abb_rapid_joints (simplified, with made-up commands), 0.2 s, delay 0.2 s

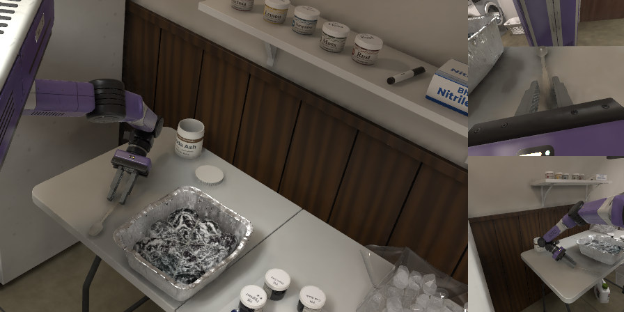R joints 74 85 -135 61 113 -109 1, 463 -398 18, -81 31 -50, 36 93 0, 28. Torso joints 343. Camera -867 -441 1148, 80 -17 -57, -10 -98 15
MoveAbsJ [74.3,85.2,-135.5,60.8,112.6,-108.6,1.1], v10, fine, tool0;
g_MoveTo 27.8;
Set_torso [342.7];

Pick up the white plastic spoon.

MoveAbsJ [74.2,84.8,-135.5,60.3,112.3,-108.5,0.9], v10, fine, tool0;
